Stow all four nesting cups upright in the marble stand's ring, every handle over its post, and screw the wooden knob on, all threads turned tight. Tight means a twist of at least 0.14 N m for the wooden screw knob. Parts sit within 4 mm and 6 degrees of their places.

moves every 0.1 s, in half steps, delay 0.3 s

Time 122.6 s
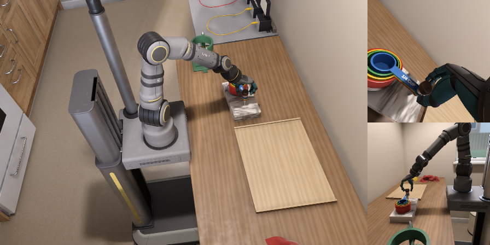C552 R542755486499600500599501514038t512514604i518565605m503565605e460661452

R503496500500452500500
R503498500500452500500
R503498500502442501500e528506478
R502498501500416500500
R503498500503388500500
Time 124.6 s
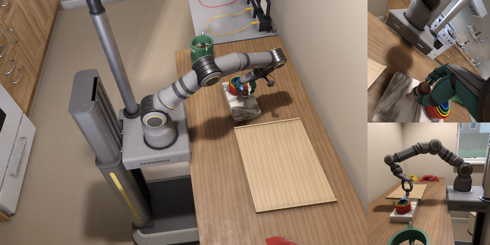C552 R542754485499600501402499519038t512514604i518565605m503565605e502687449

Rt500503500i500497500m500497500
R500500500t500505500i500496500m500495500
Ri500496500m500495500
Rt500504500i500496500m500495500
Rt500504500i500496500m500495500
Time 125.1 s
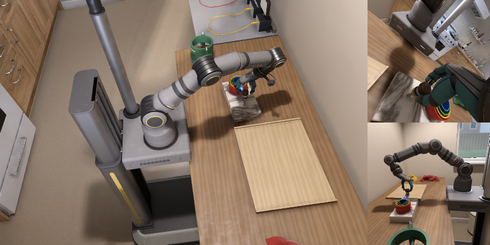C552 R542754485500600500401500517035t512515604i518563605m503563605e502687449

Ri500496500m500495500
Rt500504500i500496500m500495500
Rt500501500i500499500m500499500
Rt501508498i500496499m500498499
Rt501514496i500492498m500496498
R501500498500504500500t502517495i500490497m500495498
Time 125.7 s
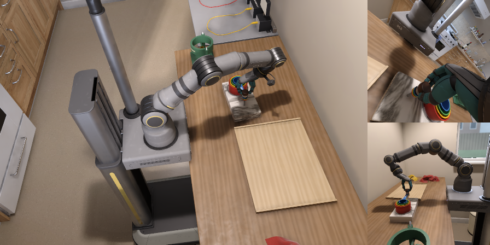C552 R542754486500600500402500517023t513521604i518557605m503556605e502687449

R501500498500522500500
R500498497500544500500t502517495i499489497m501493498
R500498497500576500500t502514497i499491498m501494498
R501498498500602500500t501511497i499492498m500495498
R501498498500624500500t502513497i499491498
R501500498502636501500t502515496i499490497m500494498
R501500498503642500500t502517495i499489497
